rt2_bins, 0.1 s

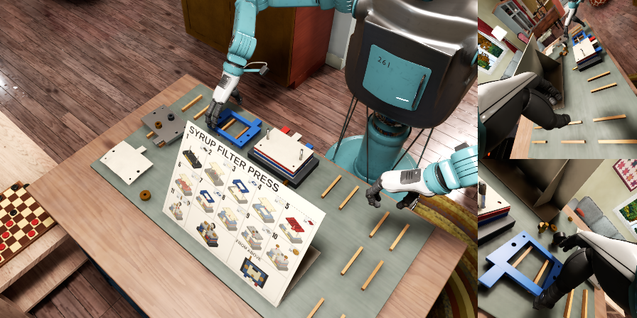R 562 -351 78, 0 0 -100, 100 0 0, 96, tips 15 -18 120, 21 112 121, 4 112 122. L 620 219 210, 0 0 -100, -41 91 0, 34, tips 15 -22 124, 21 -71 125, 4 -71 125. Base. Camera 1196 301 1012, -44 -42 -79, -66 75 -3

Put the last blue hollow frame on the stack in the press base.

0 128 134 125 128 128 127 0 128 128 128 128 128 128 128 128 128 128 128 128 128 128 128 165 128 128 128 128 128 128 128 128 128 128 128 128
